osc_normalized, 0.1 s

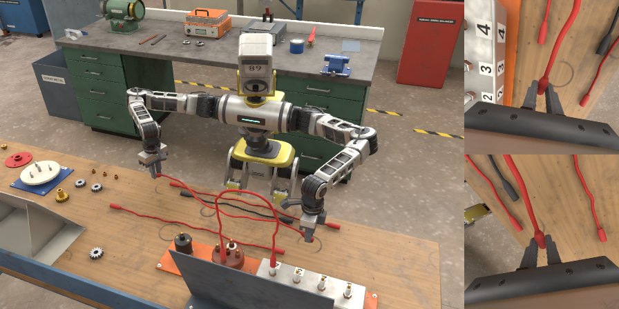R 365 -319 98, 0 -2 -100, 94 -34 0, 17. L 508 320 97, 0 1 -100, -100 4 0, 17. Base. Camera 1431 411 1070, -76 -29 -58, -33 94 -3

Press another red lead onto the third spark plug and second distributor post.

[0.020, 0.031, 0.053, 0.111, -0.048, -0.019, 1.00, 0.017, 0.013, 0.048, -0.118, -0.009, 0.015, 1.00, 0.000, 0.000, 0.000]
